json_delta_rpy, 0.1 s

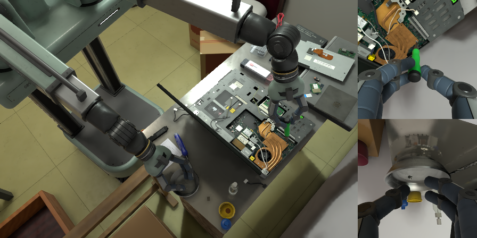R 681 -124 36, 70 10 -71, -15 99 -1, 20, tips 0 -19 146, 12 18 147, -12 18 147. L 835 176 136, 39 -17 -90, 74 64 20, 6, tips 0 11 145, 12 -11 146, -12 -13 146. Camera 864 -259 828, -36 32 -87, 78 62 -10

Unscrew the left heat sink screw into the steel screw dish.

{"left": {"position": {"x": 0.1, "y": 0.0, "z": -0.6}, "rotation": {"roll": -2.8, "pitch": 1.1, "yaw": 10.7}, "grip": 0.00}}
